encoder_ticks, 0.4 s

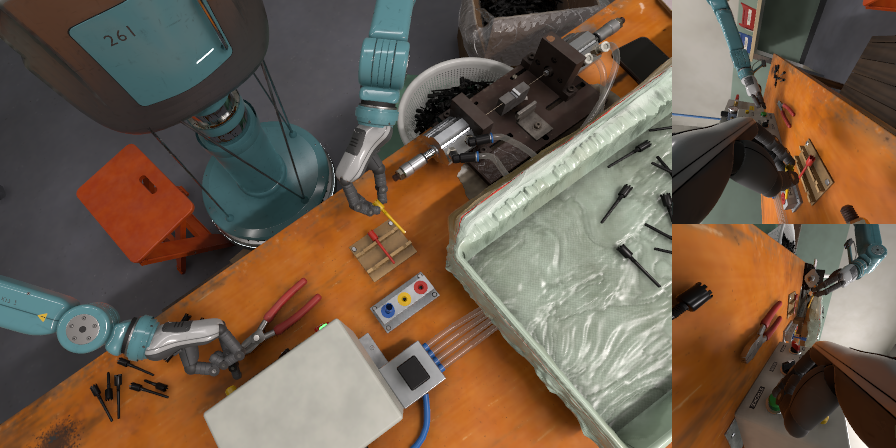R joints 72 46 -95 83 -13 4 19, 626 -183 787, 80 5 -59, -3 100 4, 0, tips 21 44 80, 18 48 125, 6 44 74. L joints 28 42 -35 112 52 -49 -52, 513 163 802, 55 3 -84, -16 98 -8, 6, tips 15 -36 124, 21 -57 126, 4 -57 125. Torso joints 256. Camera 770 47 1448, -38 5 -93, 51 84 -16
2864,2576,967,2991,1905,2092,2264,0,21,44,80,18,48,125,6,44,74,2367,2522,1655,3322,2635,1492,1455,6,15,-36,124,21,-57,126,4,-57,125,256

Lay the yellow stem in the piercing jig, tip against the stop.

2863,2575,968,2990,1904,2092,2263,0,21,44,80,17,48,124,6,44,74,2299,2718,1826,3347,2971,1446,1412,0,17,-49,120,20,-47,122,4,-53,124,257
